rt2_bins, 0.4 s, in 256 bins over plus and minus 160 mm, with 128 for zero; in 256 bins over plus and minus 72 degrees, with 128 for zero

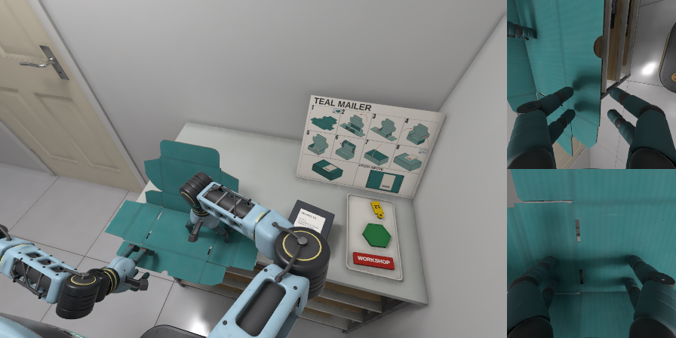R 453 -89 816, 0 0 -100, 1 100 0, 100, tips 19 -58 131, 19 58 132, -19 58 132, -19 -58 131. L 311 71 803, 59 -1 -81, -81 1 -59, 49, tips 18 32 131, 19 -32 131, -19 -32 131, -19 32 131. Base. Camera 148 -316 1548, 61 17 -78, 25 -97 -1

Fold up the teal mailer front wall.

0 128 128 128 128 128 128 27 128 128 128 128 128 127 128 128 128 128 128 128 136 128 128 128 128 128 144 128 128 128 128 128 128 128 128 128 128 128 128 128 128 128
